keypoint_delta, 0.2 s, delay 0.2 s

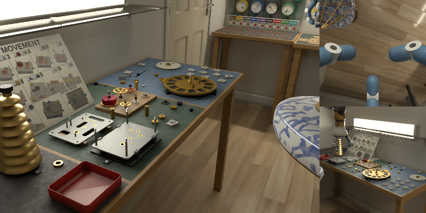R 600 172 1134, 0 100 0, 61 -1 79, 46, tips 0 -32 135, 26 15 133, -26 15 133. Base. Camera 1269, 1 41 91, 100 -2 0

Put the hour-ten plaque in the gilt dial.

R502530510486500523514500475t500502498i499499500m501499500
